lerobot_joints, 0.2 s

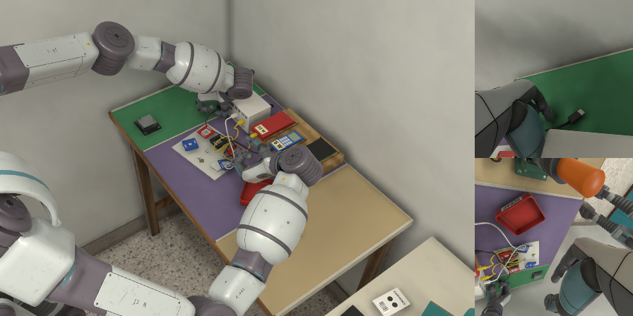R joints 46 28 -30 88 -82 89 -21, 678 -27 212, 21 97 -6, -65 10 -75, 12, tips 21 35 153, 23 81 155, 9 54 93. L joints 86 18 -117 41 -100 92 -28, 802 339 1, 4 8 -100, 53 -85 -5, 8, tips 24 -38 133, 26 -78 135, 9 -55 93. Torso joints 552. Base. Camera 87 -815 1234, 40 55 -74, 82 -58 1
{"right_j1.pos": 46.1, "right_j2.pos": 27.8, "right_j3.pos": -29.9, "right_j4.pos": 87.8, "right_j5.pos": -81.6, "right_j6.pos": 88.7, "right_j7.pos": -20.8, "right_grip.pos": 10, "right_thumb_x.pos": 20.9, "right_thumb_y.pos": 35.1, "right_thumb_z.pos": 153.0, "right_index_x.pos": 22.9, "right_index_y.pos": 81.3, "right_index_z.pos": 155.1, "right_middle_x.pos": 8.8, "right_middle_y.pos": 54.1, "right_middle_z.pos": 92.9, "left_j1.pos": 86.4, "left_j2.pos": 17.6, "left_j3.pos": -116.6, "left_j4.pos": 40.6, "left_j5.pos": -99.9, "left_j6.pos": 91.6, "left_j7.pos": -27.9, "left_grip.pos": 6, "left_thumb_x.pos": 24.1, "left_thumb_y.pos": -38.2, "left_thumb_z.pos": 133.5, "left_index_x.pos": 26.2, "left_index_y.pos": -77.9, "left_index_z.pos": 134.9, "left_middle_x.pos": 8.7, "left_middle_y.pos": -54.5, "left_middle_z.pos": 92.5, "t1.pos": 551.5, "forward.pos": 0.0, "left.pos": 0.0, "turn_left.pos": 0.0}

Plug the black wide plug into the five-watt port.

{"right_j1.pos": 46.1, "right_j2.pos": 27.8, "right_j3.pos": -29.9, "right_j4.pos": 87.7, "right_j5.pos": -81.6, "right_j6.pos": 88.7, "right_j7.pos": -20.8, "right_grip.pos": 10, "right_thumb_x.pos": 21.0, "right_thumb_y.pos": 35.1, "right_thumb_z.pos": 153.0, "right_index_x.pos": 22.8, "right_index_y.pos": 81.6, "right_index_z.pos": 154.9, "right_middle_x.pos": 8.7, "right_middle_y.pos": 54.1, "right_middle_z.pos": 93.1, "left_j1.pos": 86.4, "left_j2.pos": 17.6, "left_j3.pos": -116.7, "left_j4.pos": 40.7, "left_j5.pos": -100.0, "left_j6.pos": 91.5, "left_j7.pos": -27.9, "left_grip.pos": 7, "left_thumb_x.pos": 24.3, "left_thumb_y.pos": -38.4, "left_thumb_z.pos": 133.3, "left_index_x.pos": 26.2, "left_index_y.pos": -77.8, "left_index_z.pos": 135.7, "left_middle_x.pos": 8.7, "left_middle_y.pos": -54.3, "left_middle_z.pos": 92.4, "t1.pos": 551.6, "forward.pos": 0.1, "left.pos": 0.0, "turn_left.pos": 0.0}
